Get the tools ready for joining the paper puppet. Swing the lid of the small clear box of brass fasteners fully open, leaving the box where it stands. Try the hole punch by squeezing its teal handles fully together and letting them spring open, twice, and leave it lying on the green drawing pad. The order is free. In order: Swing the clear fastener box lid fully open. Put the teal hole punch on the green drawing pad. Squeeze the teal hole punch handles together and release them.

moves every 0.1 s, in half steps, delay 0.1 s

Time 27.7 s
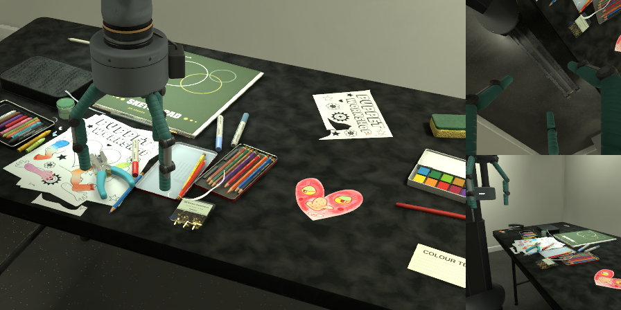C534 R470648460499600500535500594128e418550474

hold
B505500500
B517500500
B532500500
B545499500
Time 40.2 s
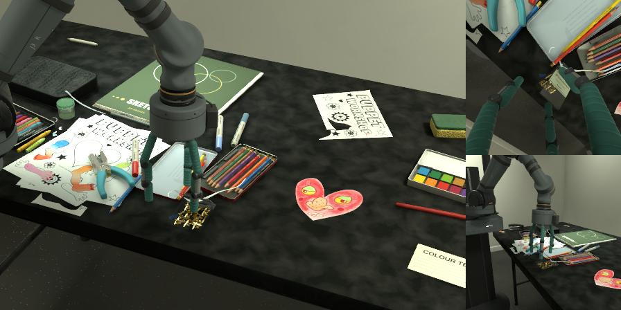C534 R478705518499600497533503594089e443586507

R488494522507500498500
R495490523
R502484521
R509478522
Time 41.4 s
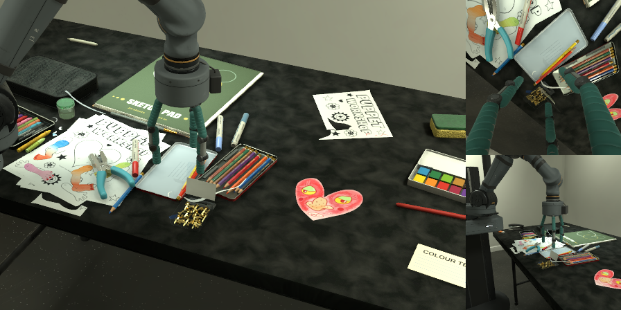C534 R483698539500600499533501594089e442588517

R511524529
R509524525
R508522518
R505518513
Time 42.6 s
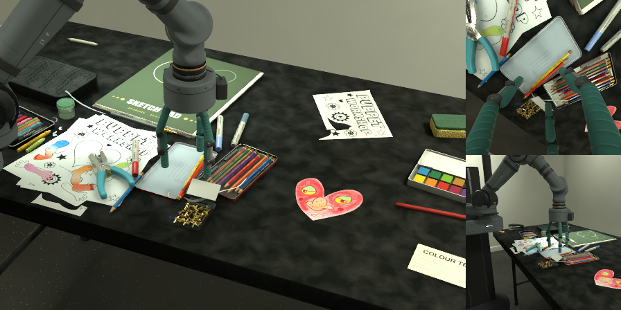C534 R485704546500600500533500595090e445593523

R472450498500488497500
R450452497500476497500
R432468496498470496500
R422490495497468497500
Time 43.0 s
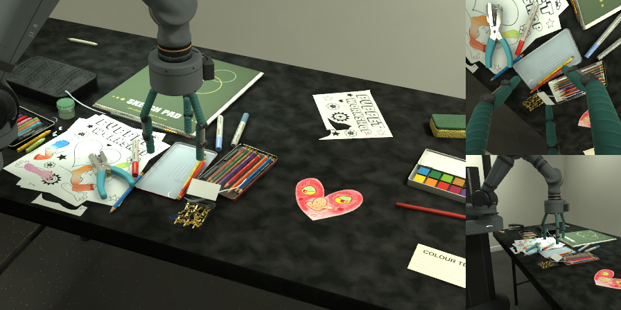C534 R475695545503600500518499598102e435584519

R418502497497468497500
R418510497497470497500
R422520495497470497500
R428530498499470499500
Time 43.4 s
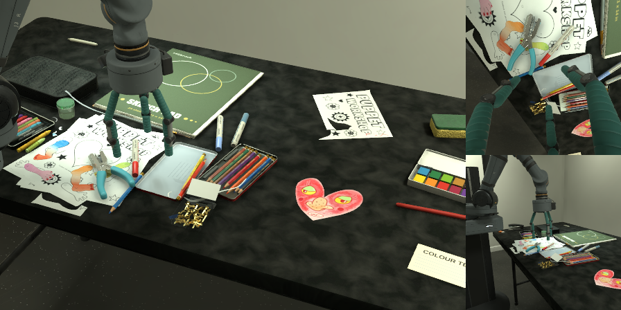C534 R458697544507600499494501600102e424579518

R443532499499474499500
R458528498499482499500
R473520499500488500500
R484512499500492500500
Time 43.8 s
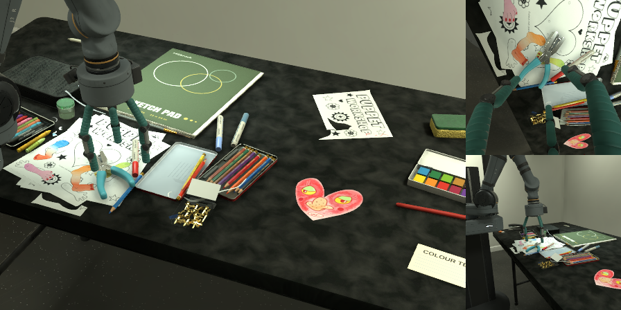C534 R448703544508600500479502598102e421579521

R493506499
hold
R500502500
hold
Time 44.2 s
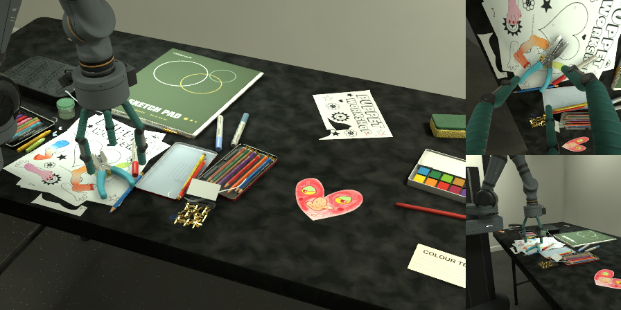C534 R447704544508600500477502597102e421579522

hold
hold
R499514499500502500500
R497528497
R497538497500502500500
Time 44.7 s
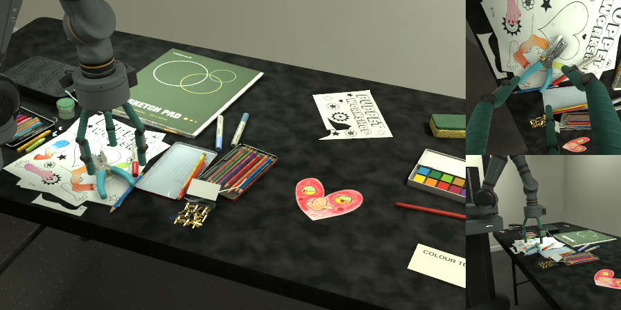C534 R447706544508600500478502598102e423580524

R499538499500504500500
R499532499
R499524499500500500500
R500514500
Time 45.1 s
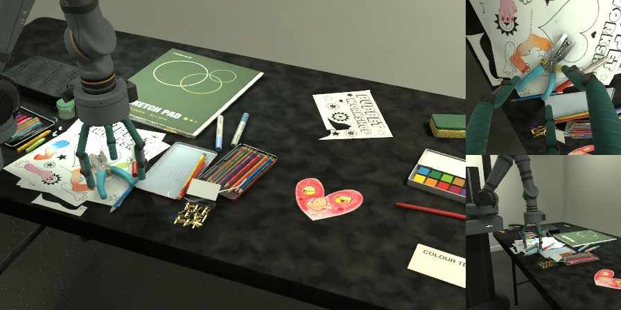C534 R447714543508600500480502598102e428584530

R500506500
hold
hold
hold
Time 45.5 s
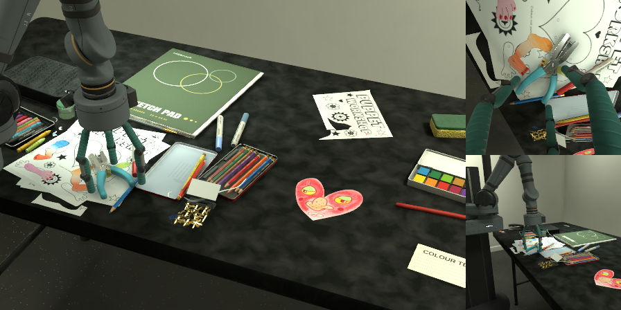C534 R446715543508600500480502598102e428585530

R500500500500500500460
R500500500500500500460
R500500500500500500460
R500500500500500500464
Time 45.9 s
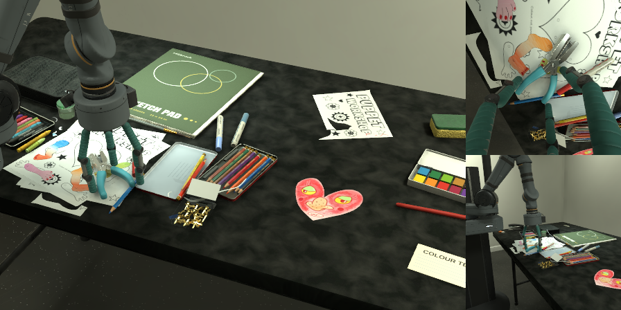C534 R446715543508600500480502598086e428585530

hold
hold
R500502500
hold
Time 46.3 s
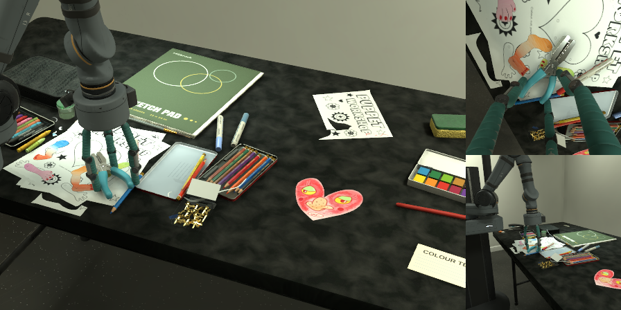C534 R446715543508600500480502598071e428585530

hold
hold
hold
R503484500e490492482
R503464500e478480465
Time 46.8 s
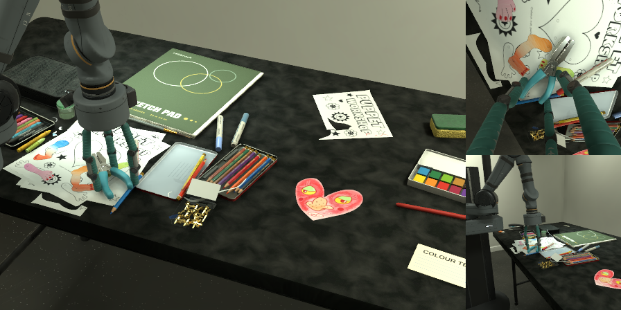C534 R446715543508600500480502598070e427584529

R499452499
R499452499
R500468500
R500484500
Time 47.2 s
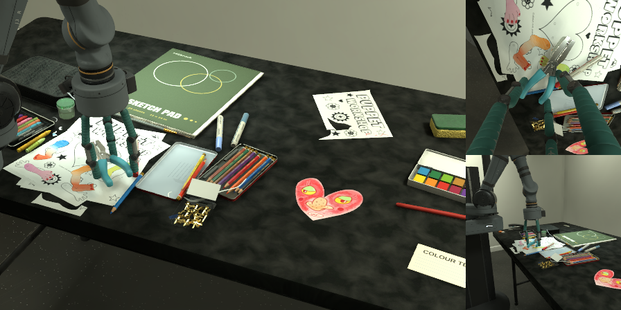C534 R447705543508600500480502598070e421579521

hold
hold
hold
R505494521500494500500
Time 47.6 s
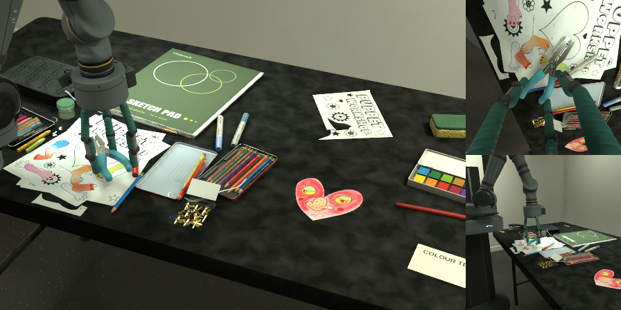C534 R446704543508600500480502598070e421579521

R511488546501488501500
R516484573500480503500
R520482593499474501500
R523484601499472501500
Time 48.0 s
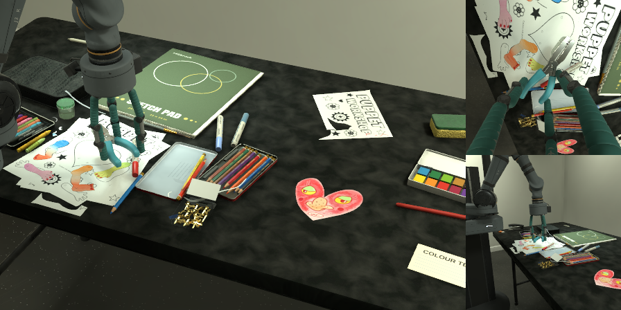C534 R450701558506600500466502594070e422581527

R524490603500472503500
R524496603500474503500
R524500603501474501500
R524502603501472501500
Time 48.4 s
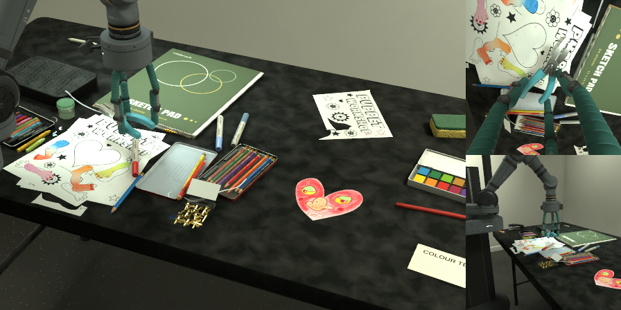C534 R455700580503600499447502585070e426589542

R526502604501472501500
R526502604501472501500
R526504604501472501500
R524512603501472501500
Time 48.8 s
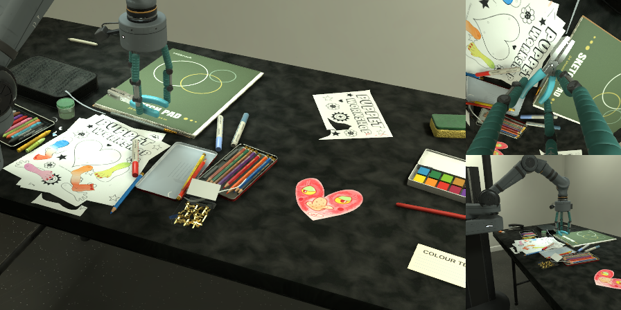C534 R459701603501600499430501572070e430603558

R524522597503474500500
R520536574503484500500
R514544549
R509540528503498497500
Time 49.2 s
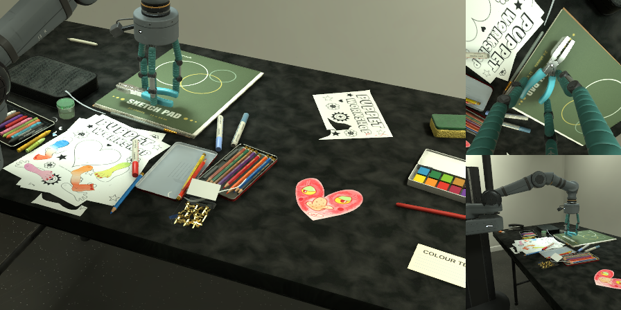C534 R463709618499600499422500562070e432623571

R506530514
R504516507
R502508504
R501502501
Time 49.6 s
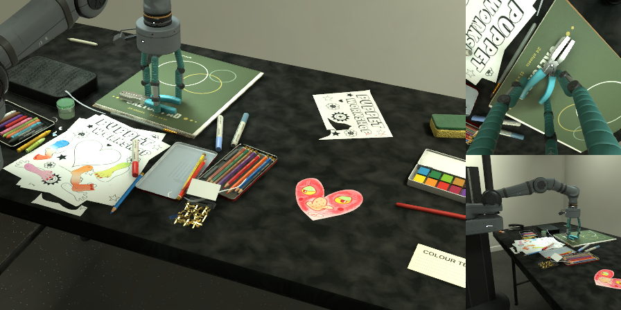C534 R464713620500600500421501562070e432627572

hold
hold
R500502500501500501525
hold
hold
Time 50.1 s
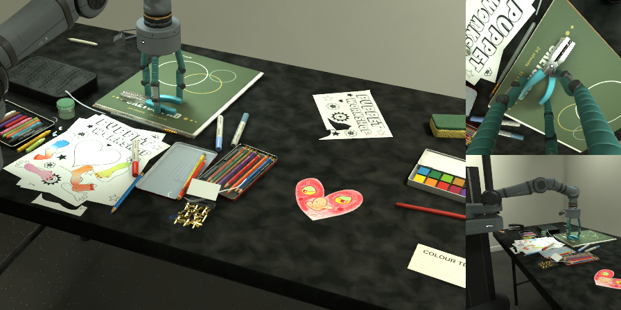C534 R464714620500600500421500562082e432627572

hold
hold
hold
hold
